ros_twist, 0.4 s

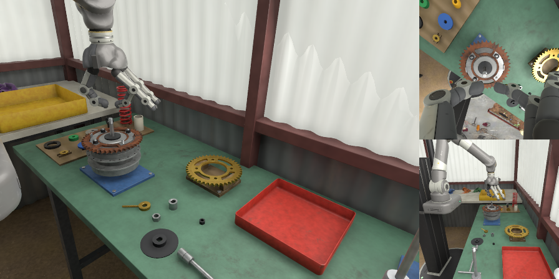R 438 160 972, 3 -3 -100, 73 -68 4, 18, tips 0 -22 158, 30 122 160, 0 19 160, -30 124 157. Base. Camera 140 -581 1243, 61 66 -44, 75 -66 5

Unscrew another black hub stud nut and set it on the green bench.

twist: {linear: {x: -0.025, y: 0.137, z: -0.131}, angular: {x: 0.04, y: 0.04, z: 0.76}}
gripper: {position: 0.018}
thumb: {thumb_x: 0.000, thumb_y: 0.000, thumb_z: 0.000}
index: {index_x: 0.000, index_y: 0.000, index_z: 0.000}
middle: {middle_x: 0.000, middle_y: 0.000, middle_z: 0.000}
ring: {ring_x: 0.000, ring_y: 0.000, ring_z: 0.000}
cmd_vel: {linear: {x: 0.000, y: 0.000}, angular: {z: 0.000}}
